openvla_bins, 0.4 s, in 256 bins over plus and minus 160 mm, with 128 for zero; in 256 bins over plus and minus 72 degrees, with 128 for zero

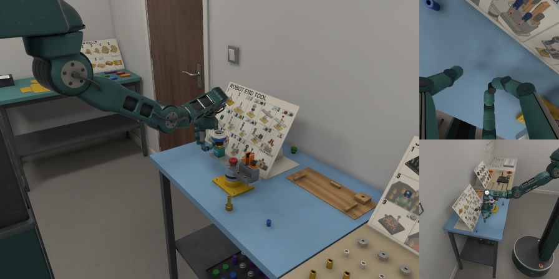R -12 29 1349, 2 90 44, 62 33 -71, 41, tips 0 -56 152, 12 7 152, -13 8 153. Base. Camera 1529, -2 -90 -44

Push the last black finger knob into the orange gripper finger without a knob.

128 99 114 128 128 128 44 128 128 128 128 128 128 128 128 128 128 128 128
